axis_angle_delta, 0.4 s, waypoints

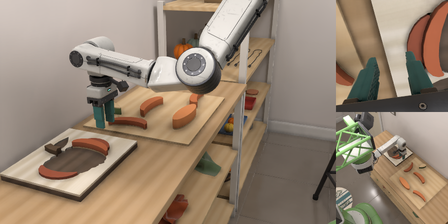R 771 183 79, 0 0 -100, -6 100 0, 42. Base. Camera 106 981 540, 44 -81 -39, -88 -47 -2

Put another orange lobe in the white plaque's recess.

position: 0.0 -13.9 -0.2; rotation: -0.01 0.02 1.00 7.9; gripper: 4.8
base: 0.0 0.0 0.0
